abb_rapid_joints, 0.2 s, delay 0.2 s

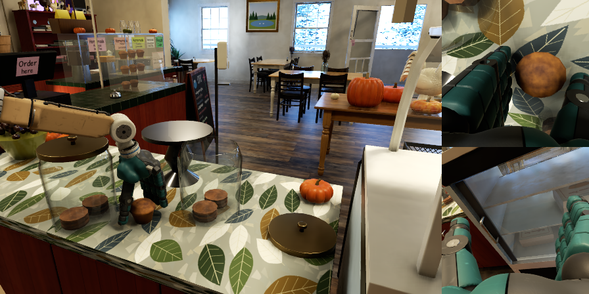R joints 12 37 60 123 -66 10, 584 -343 113, 60 78 -17, 71 -62 -34, 156, tips 0 -96 181, 43 93 184, 14 93 184, -14 93 184, -43 93 184. L joints -18 75 85 73 -57 21, 351 695 62, 24 10 -97, -84 -48 -26, 101, tips 0 109 173, 43 -18 196, 14 -18 196, -14 -18 196, -43 -18 196. Torso joints 640. Camera 253 -210 569, 34 87 -35, 93 -36 0
T_ROB_R: MoveAbsJ [11.9,37.4,59.7,123.4,-65.9,10.3], vmax, fine, tool0;
T_ROB_R: g_MoveTo 156.4;
T_ROB_R: Set_thumb [0.0,-95.8,180.6];
T_ROB_R: Set_index [42.7,92.9,183.7];
T_ROB_R: Set_middle [14.2,92.9,183.7];
T_ROB_R: Set_ring [-14.2,92.9,183.7];
T_ROB_R: Set_little [-42.7,92.9,183.7];
T_ROB_L: MoveAbsJ [-17.7,74.6,85.3,73.0,-57.0,21.4], vmax, fine, tool0;
T_ROB_L: g_MoveTo 100.8;
T_ROB_L: Set_thumb [0.0,108.9,173.4];
T_ROB_L: Set_index [42.7,-17.7,196.3];
T_ROB_L: Set_middle [14.2,-17.7,196.3];
T_ROB_L: Set_ring [-14.2,-17.7,196.3];
T_ROB_L: Set_little [-42.7,-17.7,196.3];
Set_torso [639.6];

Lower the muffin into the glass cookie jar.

T_ROB_L: MoveAbsJ [-19.2,75.1,87.5,72.4,-56.3,23.4], vmax, fine, tool0;
T_ROB_L: g_MoveTo 99.7;
T_ROB_L: Set_thumb [0.0,109.3,173.7];
T_ROB_L: Set_index [42.7,-14.2,195.8];
T_ROB_L: Set_middle [14.2,-18.8,196.2];
T_ROB_L: Set_ring [-14.2,-18.8,196.2];
T_ROB_L: Set_little [-42.7,-14.2,195.8];
